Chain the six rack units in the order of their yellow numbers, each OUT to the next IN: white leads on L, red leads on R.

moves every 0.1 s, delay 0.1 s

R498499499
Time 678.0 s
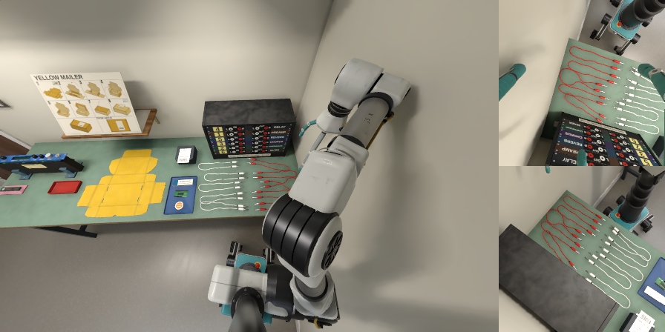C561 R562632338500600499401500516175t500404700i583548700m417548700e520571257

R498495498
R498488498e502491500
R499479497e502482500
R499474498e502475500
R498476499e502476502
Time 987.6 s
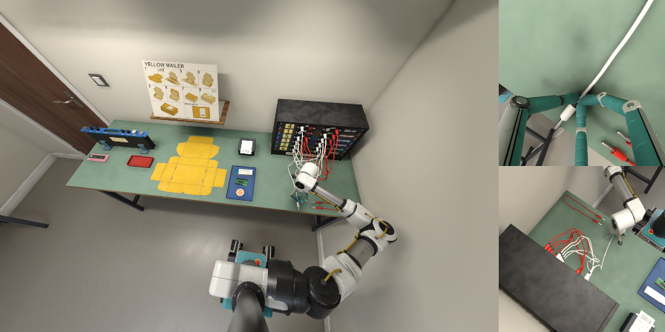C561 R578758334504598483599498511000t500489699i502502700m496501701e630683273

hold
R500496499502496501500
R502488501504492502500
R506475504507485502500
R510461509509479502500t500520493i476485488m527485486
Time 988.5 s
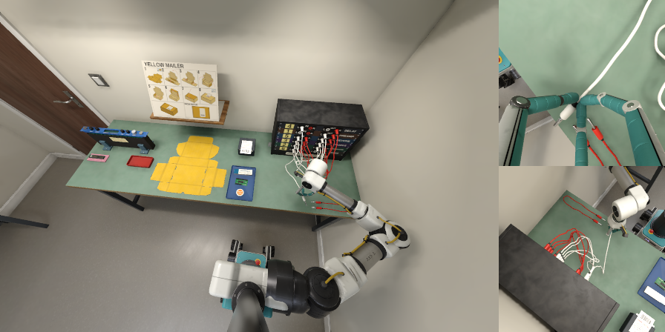C561 R583741340505600499589496545001t500488699i502502700m495502701e634676268

R502425533508454494500
R498428535507453492500
R495433537505452491500
R494437538503452489500e487472527
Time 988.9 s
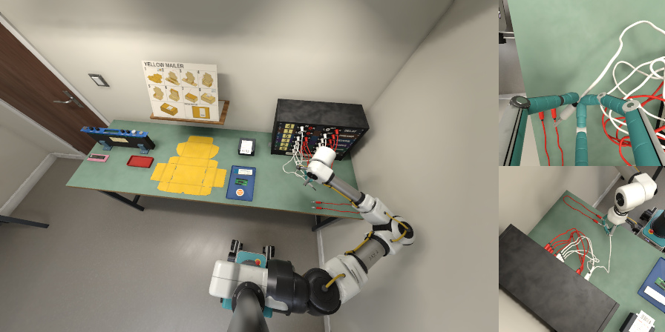C561 R584718352508599512556486581001t500488699i502502700m495502701e634667272

R495443539501452488500e484464529
R498448540499453486500e484462526
R502454541498453486500e483461524
R508459540496453485500t500516495i481488491m523487489e483463521
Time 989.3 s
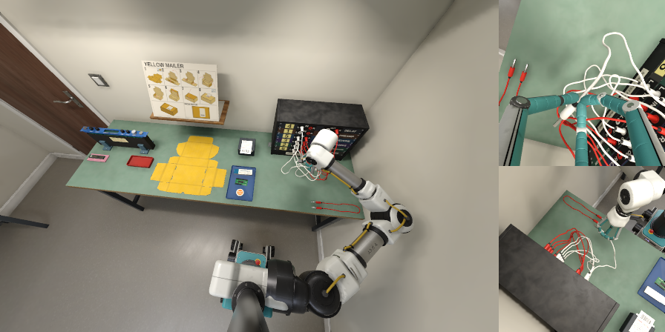C561 R584700365513597518506481598001t500488699i502502700m495502701e629657282

R514466539495453484500t500519494i478486489m526486487e484470518
R520471537493454484500t500521492i475485486m529484484e485477515
R526476535492454484500t500523490i472483484m532482482
R531481533490454484500t500525489i469481482m535480480
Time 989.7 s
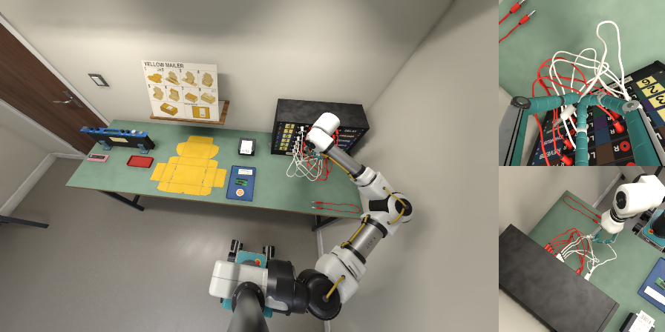C561 R588690376518596520461489591000t500489699i502502700m495502701e623647288

R534486529488454484500t500526489i468480481m536480479
R536489527487455484500
R535492523486457484500
R532494520485459485500
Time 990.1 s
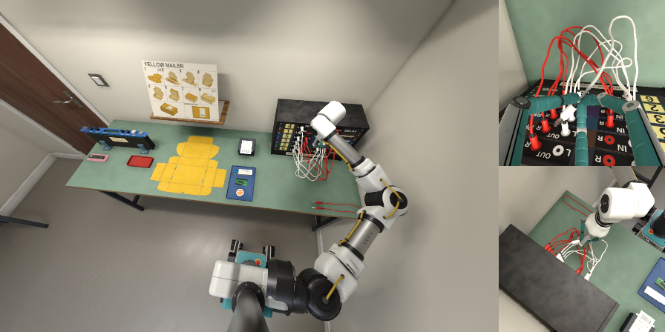C561 R601685387525595518418511556000t500489699i502502700m495502701e619643293

R526496517486464486500
R520497513487469488500e488492509
R513498510490476491500
R508498506492482494500t500523491i472483484m532482482
